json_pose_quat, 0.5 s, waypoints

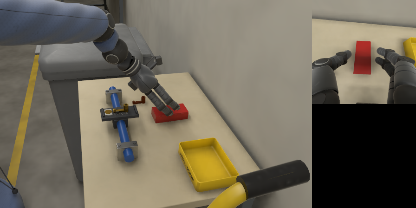R 946 -137 890, 66 9 -75, 14 -99 0, 70, tips 0 -47 176, 15 45 178, -15 45 178. Base. Camera 774 -934 1420, 14 82 -56, 99 -13 5
{"arm": {"position": [0.946, -0.137, 0.890], "rotation": [0.023, -0.932, -0.066, -0.356], "gripper": 0.070, "thumb": [0.000, -0.047, 0.176], "index": [0.015, 0.045, 0.178], "middle": [-0.015, 0.045, 0.178]}, "base": [0.000, 0.000, 0.000]}

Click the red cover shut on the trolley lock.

{"arm": {"position": [0.951, -0.136, 0.885], "rotation": [0.029, -0.930, -0.067, -0.360], "index": [0.015, 0.046, 0.178]}}
